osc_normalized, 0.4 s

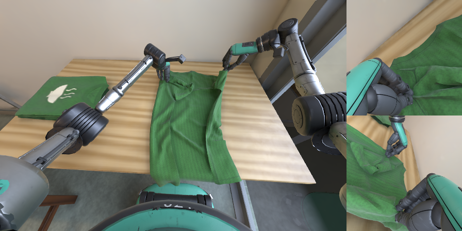R 676 -230 914, 12 21 -97, 26 94 24, 0, tips 15 38 125, 22 51 126, 4 49 126, -12 47 122, -28 49 110. L 686 70 830, 1 -3 -100, -100 6 -1, 0, tips 15 -41 125, 21 -52 126, 4 -48 126, -12 -47 122, -28 -49 109. Base. Head 3 46. Camera 149 4 1249, 57 4 -82, 5 -100 -1

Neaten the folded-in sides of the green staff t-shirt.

[0.000, 0.000, 0.000, 0.000, 0.000, 0.000, 1.00, 0.000, 0.000, 0.000, 0.000, 0.000, 0.000, 0.000, 0.000, 0.000, 0.000, 0.000, 0.000, 0.000, 0.000, 0.000, -0.001, -0.001, -0.039, 0.000, 0.000, 0.000, 0.10, -0.036, 0.412, 0.141, 0.013, -0.308, 0.067, -0.008, -0.236, 0.042, -0.006, -0.165, 0.006, 0.000, -0.162, 0.003, 0.000, 0.000, 0.000, 0.000, 0.000]
